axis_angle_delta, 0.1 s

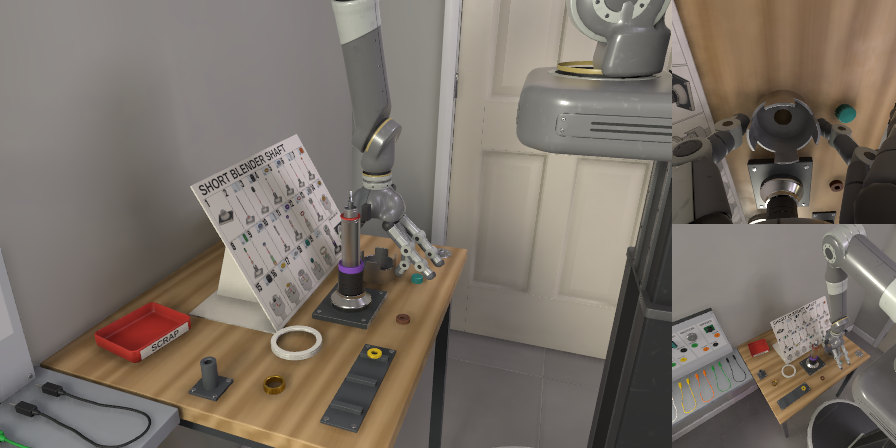R 426 -114 812, -2 0 -100, -99 11 2, 82, tips 0 -56 176, 30 124 157, 0 49 178, -30 125 157. Base. Camera 139 885 1326, 33 -87 -38, -94 -35 -1

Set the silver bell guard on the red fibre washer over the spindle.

position: 0.0 0.0 0.0; gripper: 7.4; thumb: 0.0 0.4 0.0; index: 0.0 -0.1 0.1; middle: 0.0 -0.5 -0.3; ring: 0.0 0.0 0.0
base: 0.0 0.0 0.0
